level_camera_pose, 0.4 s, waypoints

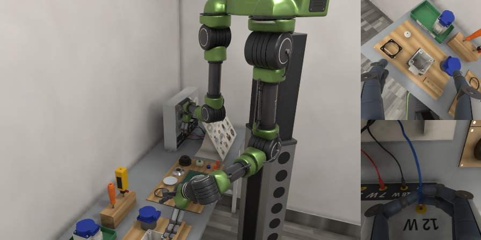R 22 801 1740, -11 99 4, -31 0 -95, 4, tips 0 -12 129, 12 10 130, -12 10 131. L -65 710 809, -54 84 5, -21 -19 96, 126, tips 0 75 145, 12 -74 147, -12 -74 147. Base. Camera 921, -1 38 93, 100 2 0
R505700685489599504469500405004t500500500i500500500m500500500 L484678452446584505479481596126t500500500i500500500m500500500 B500500500

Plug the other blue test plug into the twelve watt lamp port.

R504700685489599504469500405000t500505497i500495497m500494497
